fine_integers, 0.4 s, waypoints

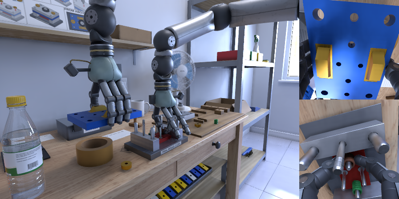R 511 22 812, 0 -1 -100, -98 17 0, 13, tips 0 -16 144, 23 100 131, 0 14 146, -23 100 131. L 514 255 912, 0 -1 -100, 100 -1 0, 103, tips 0 62 145, 23 -59 147, 0 -59 147, -23 -59 147. Base. Camera 116 492 1017, 69 -70 -15, -71 -70 -2
51085,2230,81154,20157,-24002,18,1301,0,-1623,14436,2303,9999,13117,0,1448,14580,-2303,9979,13117,51383,25541,91247,22287,22040,-36,10334,0,6199,14550,2303,-5911,14664,0,-5905,14691,-2303,-5901,14680,0,0,0

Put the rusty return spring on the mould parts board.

51019,1903,86949,20160,-24009,16,0,0,-865,14161,2303,8960,13911,0,313,14124,-2303,8927,13922,51370,25530,91565,22282,22033,-25,8884,0,1488,14090,2303,-3268,14670,0,-3265,14703,-2303,-3259,14688,13,-8,-4
